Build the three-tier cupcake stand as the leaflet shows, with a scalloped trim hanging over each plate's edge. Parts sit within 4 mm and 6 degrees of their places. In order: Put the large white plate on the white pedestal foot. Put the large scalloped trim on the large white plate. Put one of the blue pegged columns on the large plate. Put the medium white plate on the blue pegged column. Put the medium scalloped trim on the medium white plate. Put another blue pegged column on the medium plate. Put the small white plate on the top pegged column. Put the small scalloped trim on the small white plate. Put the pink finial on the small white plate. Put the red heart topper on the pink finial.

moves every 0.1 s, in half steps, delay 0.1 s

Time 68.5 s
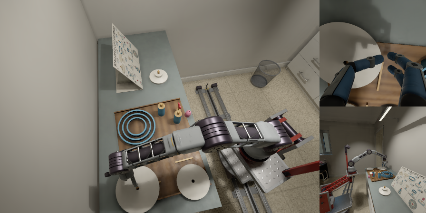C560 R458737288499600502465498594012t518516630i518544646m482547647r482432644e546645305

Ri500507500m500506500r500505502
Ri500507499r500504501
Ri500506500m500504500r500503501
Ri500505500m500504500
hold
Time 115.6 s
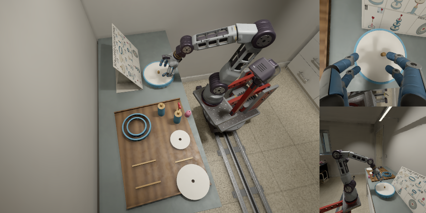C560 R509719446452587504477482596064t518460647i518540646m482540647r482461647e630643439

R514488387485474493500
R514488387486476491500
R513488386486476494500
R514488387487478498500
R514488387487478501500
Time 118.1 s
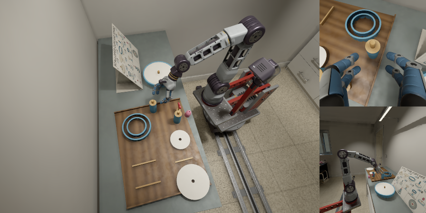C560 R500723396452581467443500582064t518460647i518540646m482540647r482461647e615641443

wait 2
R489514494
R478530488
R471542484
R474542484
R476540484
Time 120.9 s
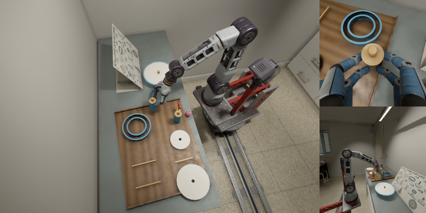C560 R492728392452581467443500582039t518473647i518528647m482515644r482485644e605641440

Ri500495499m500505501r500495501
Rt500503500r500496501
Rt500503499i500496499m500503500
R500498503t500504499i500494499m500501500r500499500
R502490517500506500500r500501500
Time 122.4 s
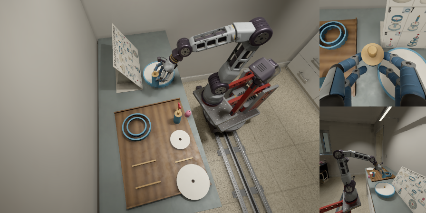C560 R498710429443581490483500599040t518472647i518529647m482522646r482478646e626643442

R514492599501532499500t500505499i500492499m500499500r500501500
R514502602501528499500t500507498i500489497m500496499r500504499
R513510598501524499500r500505499
R511520584503518500500
R508528564501514499500i500491498m500499500r500501500
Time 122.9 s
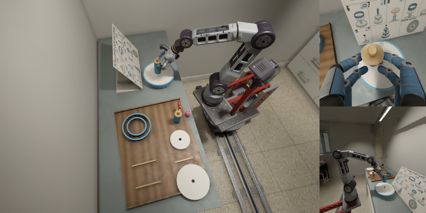C560 R501710454442582505508500600040t518472647i518528646m482519645r482481645e629643437

R506534536t500506498i500492498m500501500r500499500
R501536513t500505499i500493499m500502501r500498501
R501524501501502501500i500494499r500497501
R500510500t500506499i500492498m500501500r500499500
hold
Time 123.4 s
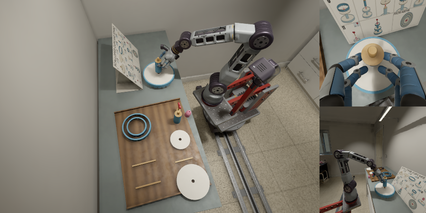C560 R502717461443581508513499599040t518472647i518528647m482520646r482480646e627643435

hold
R500508500t500505499i500493499
R500516503501500501500
R500522503t500506499i500492498m500499500
R501522501i500491498
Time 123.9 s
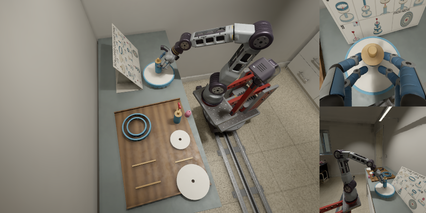C560 R502719461442581509513499599040t518472647i518528647m482520645r482480645e627643435

R500522500
R501520499i500492498m500501500
Rt500505499i500493499
Ri500494499m500502501r500498501
R500500500t500504499m500502501
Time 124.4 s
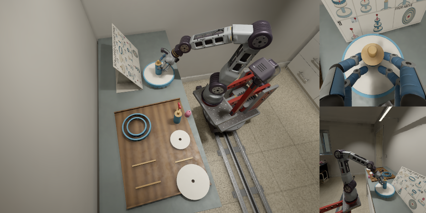C560 R502723461442581509513499599040t518472647i518529647m482520645r482480645e626643436

hold
Rt500503499i500495499m500502500r500498500
Rt500493502i500506502m500513503r500487503
Rt500468501i500527501m500539502r500460502
Rt500447493i500551495m500564492r500436492
Rt500440482i500564483m500562485r500438485
Rt500456479i500549481m500542483r500459483
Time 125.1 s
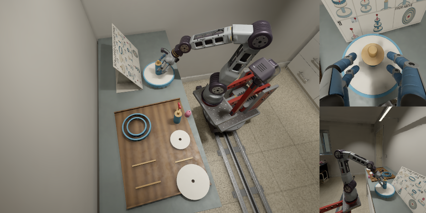C560 R502723461442581509513499599091t518444649i518551649m482555649r482445649e626643436

Rt500476485i500530484m500525485r500475485
Ri500512491
hold
Rm500502498r500498498
Rt500498497i500504496
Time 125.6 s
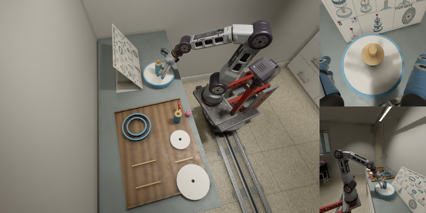C560 R502723461442581509513499599126t518401630i518601630m482602629r482398629e626643436

R503498500
R513482499i500506494
R527460494
R543440481500498500500
R550432463499494499500
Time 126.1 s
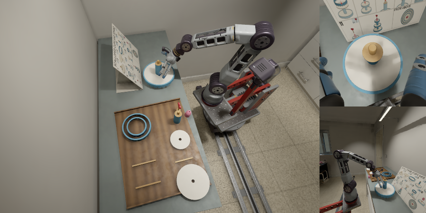C560 R505719460442581509513499599126t518399627i518601630m482602629r482398629e630644435

R543444435500490497500
R529464409499486496500
R521478394499482496500
R520482390496482496500
R518484389496482496500
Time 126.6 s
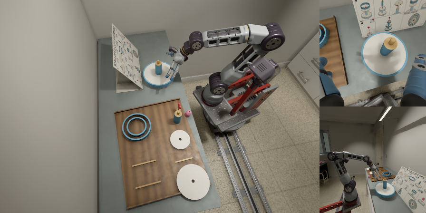C560 R515707443443582503504499600126t518399627i518601631m482602629r482398629e644648440

R518484389496480496500
R518486389497480497500
R518490389496480496500
R518494389496480496500
R518498389496478496500
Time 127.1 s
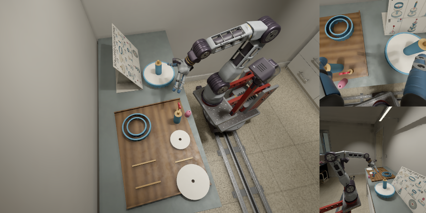C560 R520703415445584493488501599126t518399627i518601631m482602629r482398629e641648454

R518502386494478497500
R518508386494476497500
R517512387493476496500
R518514389493476496500
R518516389494476494500
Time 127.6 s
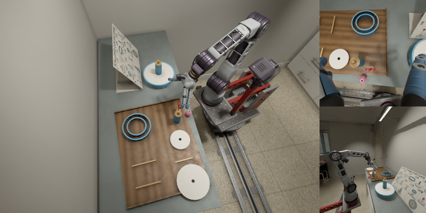C560 R524704386450585480470504595126t518399627i518601631m482602629r482398629e628645459

R518516389497476494500
R517516387500476492500
R517516387502476490500
R517516387503476489500
R517516390504476490500
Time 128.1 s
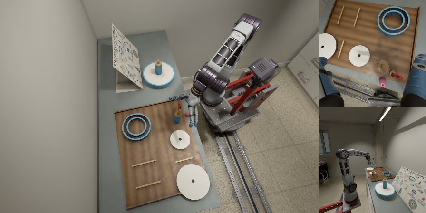C560 R529708358461587471452507587126t518399627i518601631m482602629r482398629e613641449

R517520390506478489500
R517524390509480486500
R517528390512482486500
R517532393513484488500
R517536393513486488500
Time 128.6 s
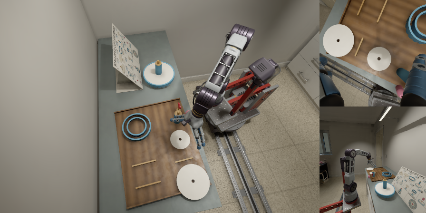C560 R534713330475593472437506577126t518399627i518601631m482602629r482398629e598642427

R515540394516486488500
R515540394517488486500
R517540396517488486500
R517542396519488488500
R517542396519488488500
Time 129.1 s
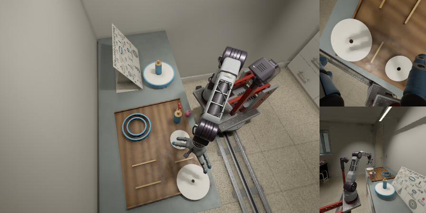C560 R539722303489598485429503570126t518399627i518601631m482602629r482398629e586652398

R517544399517490486500
R514544410514492489500
R510546435510494493500
R505548462506496494500
R500546486
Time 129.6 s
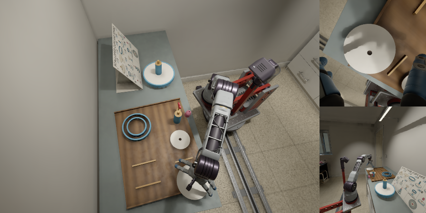C560 R543734280499600499423500564126t518399627i518601631m482602629r482398629e578673369

R499542496
R500524500
R500510500
hold
hold
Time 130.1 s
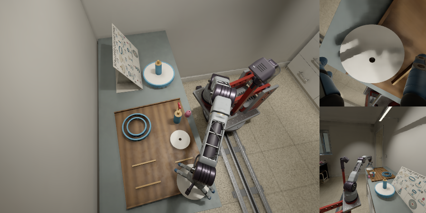C560 R543742278500600500423500564126t518399627i518601631m482602629r482398629e577676366

R500518500501500504500
R500534497
R500542497
R499534499501500501500
R500520500
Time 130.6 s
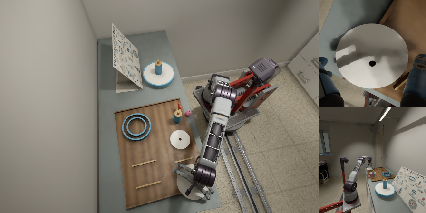C560 R543747278499600501423499564126t518399627i518601631m482602629r482398629e577677365

hold
R500500500
hold
Rt500502501i500499499m500498501r500502501
Rt500505505i500495502m500494504r500506504
Rt500508507i500492503m500491505r500510505
Rt500505504i500491503m500494503r500506503
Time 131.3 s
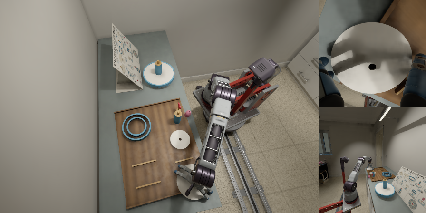C560 R543750278498600501423498564126t518402630i518597634m482598631r482401631e577678365

Rt500505504i500494502m500494503r500505503
Rt500502501i500502499m500499501
Rt500505503i500498502m500495503r500506504
Rt500507504i500492505m500490506r500512507
R500498500t500508504i500489506m500486507r500514507
R500484500m500487508r500512507
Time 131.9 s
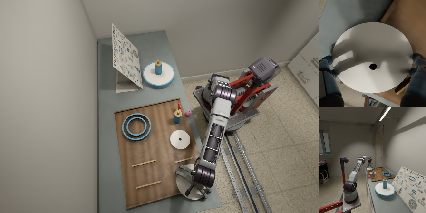C560 R543750278498600501423498564126t518409635i518592635m482593634r482408635e577677365

R500468500m500487507
R500458500t500505503r500511506
R500462500
R500476500
hold
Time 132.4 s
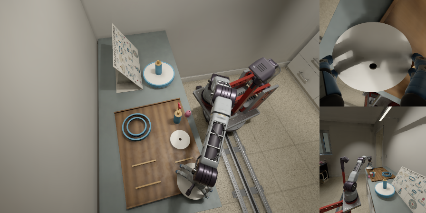C560 R543742278498600501423498564126t518409635i518592635m482592635r482408635e577677365

hold
hold
R495490521500502500500
R489478546500506500500
R483462572500510500500
R478460584500512500500
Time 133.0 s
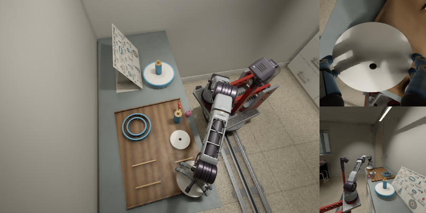C560 R542739282498600501424498565126t518409635i518592635m482592635r482408635e578673369

R475452596500512500500
R475452598500512500500
R475452598500514500500
R476454600500514500500
R476454600501514499500
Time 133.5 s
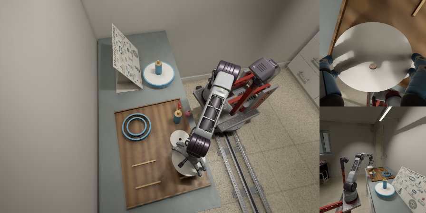C560 R536728306498600500432498573126t518409635i518592635m482592635r482408635e580657389

R475456601503512500500
R475462601503512500500
R475464601500512500500
R473466603500514500500
R473468605501514501500
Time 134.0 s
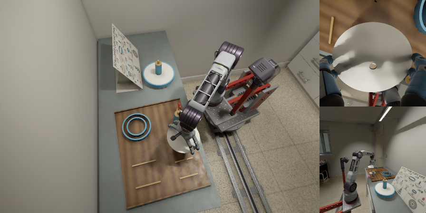C560 R530718332499600501441499580126t518409635i518592635m482592635r482408635e584648409

R473474605503512500500
R473476605501512499500
R473480605501512499500
R473480608501512501500
R473484608501512501500
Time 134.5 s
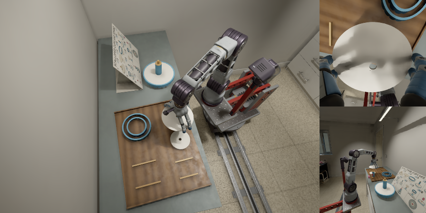C560 R523711359499600501450499587126t518409635i518592635m482592635r482408635e590643425

R473484608503512500500
R475484607501514499500
R473482608501514499500
R473482608501514501500
R472486607503516500500
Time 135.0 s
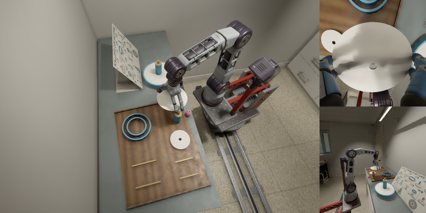C560 R516707387499600501461499592126t518409635i518592635m482592635r482408635e597641435

R475484607503516500500
R472486607503516500500
R472482607501518501500
R472484607500518500500
R473484608500518500500
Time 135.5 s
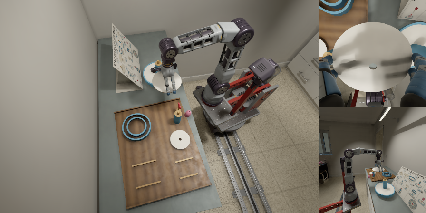C560 R509703414500600501474499597126t518409635i518592635m482592635r482408635e600641439

R473486608503518500500
R472484607503518500500
R472486607503518500500
R473498608501518499500
R475512604501516499500
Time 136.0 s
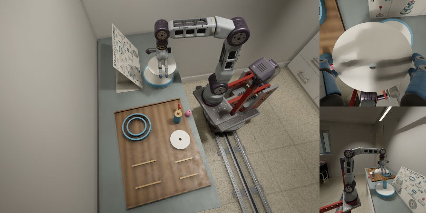C560 R503699442500600501490499600126t518409635i518592635m482592635r482408635e596641440

R477526589501510499500m500487507r500511506
R481536567501506499500
R489542538
R497540514
R501526501
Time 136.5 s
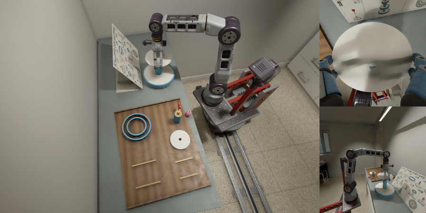C560 R498705462502600501499499600126t518409635i518592635m482592635r482408635e589642444

hold
hold
hold
R497508497503502500500
R496518496
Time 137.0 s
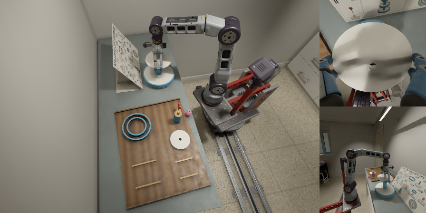C560 R498709462501600502499498600126t518409635i518592635m482592635r482408635e589642444

R499526496503500500500
R500528497
R500526500
R500524500
R500514500
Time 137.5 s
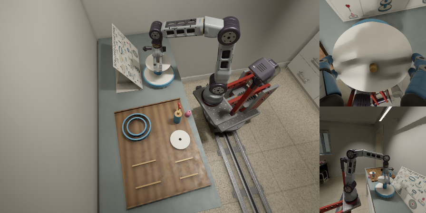C560 R497715462502600503499497600126t518409635i518592635m482592635r482408635e588642443

hold
hold
Rt499504502i500493504m500490505r500508504
Rt500501501i500498502m500497502r500503502
Rt500499500i500501500m500501500r500499500
Rt500499499i500501499m500501499
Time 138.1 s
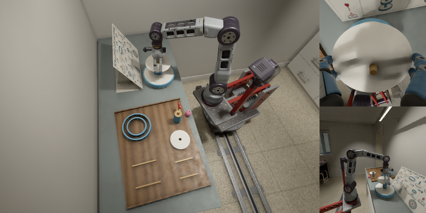C560 R497716462501600503499497600126t518408634i518592635m482592635r482407634e588642443

R500502500m500501499r500499500
Rt500499498i500501498m500501499r500499499
Rt500497497i500503498m500503498r500497498
Rt500493494i500510494m500509495r500493495
hold
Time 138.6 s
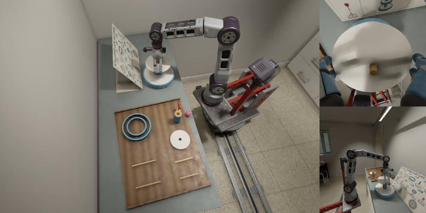C560 R497717462501600503499497600126t518406632i518593634m482594633r482405633e588642443

Rt500495497i500506496r500495496
Rm500501499r500497498
hold
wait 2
R500474500
R500452500
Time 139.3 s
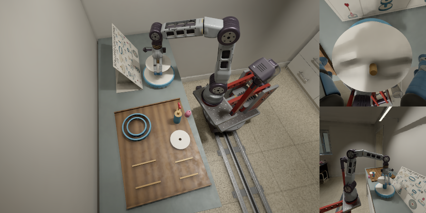C560 R497717462502600503499497600126t518399627i518602629m482602629r482398628e588642443

R500442500
R500452500
R500470500
hold
hold
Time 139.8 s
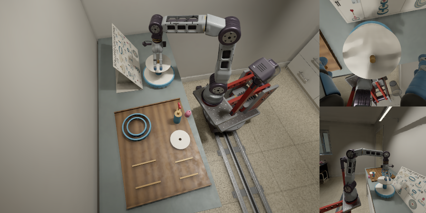C560 R497705462501600503499497600126t518399627i518602629m482602629r482398628e589642443

R500500500
R500498497t500502501i500498501m500498501r500502501
R497490489498502507500t500505504i500494504m500494504r500506504
R494482476498502516500t500508507i500490506m500490506r500510506
R491472462498504527500t500510509i500489507m500489507r500511507
R487466452498506532500t500511509i500488508m500488508r500512508
R487458446496506537500t500512508i500489508m500489508r500512508
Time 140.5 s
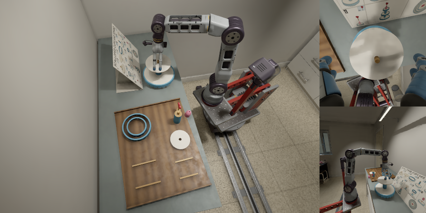C560 R496702457492600502501498600126t518407634i518593634m482593634r482406634e594641442

R484460443496506537500t500512507i500489507m500489507r500511507
R486460442495506538500t500512507i500489507m500489507r500511507
R483466436495508538500i500488506m500489506r500511506
R479480423491508534500t500507503i500488504m500488504r500511504
R474500409488508528500t500506501i500488502m500488502r500512502
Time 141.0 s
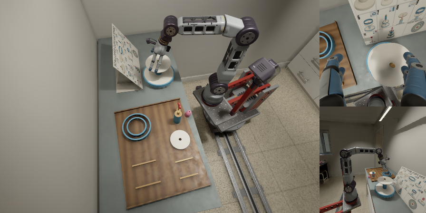C560 R491692442460592501507502600126t518424645i518577645m482578645r482422645e610641440

R470522404487506518500t500506500i500489500m500489500r500510500
R470536404486504508500t500505500i500490500m500490500r500510500
R470550407486504497500t500505500i500490500m500490500r500510500
R471552409488506490500t500507500i500490500m500490500r500511500
R470554410492508480500t500509500i500489500m500489500r500511500
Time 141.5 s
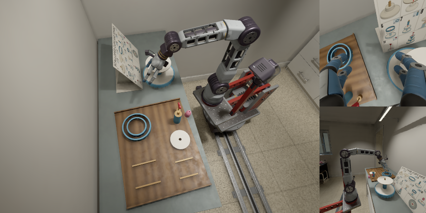C560 R483697418449586494512514598111t518433647i518560647m482561647r482439647e608641441

R468550414496508473500t500510500i500489500m500488500r500511500
R471546423502508468500t500510500i500489500m500488500r500511500
R473538431504508466500t500509500i500489500m500488500r500512500
R476536437504510463500t500509500i500489500m500488500r500512500
R478538439504510463500t500509500i500488500m500488500r500512500
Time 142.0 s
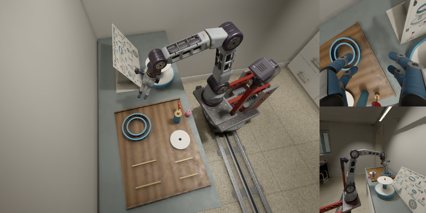C560 R477709398470595496523511597081t518447647i518544647m482544647r482455647e584643432

R476542434505508465500t500509500i500488500m500488500r500512500
R475548436505508468500t500509500i500488500m500488500r500512500
R477560441503506477500t500509500i500488500m500488500r500512500
R484568452500506489500t500510500i500488500m500488500r500512500
R492566469t500511500i500489500m500490500r500511500
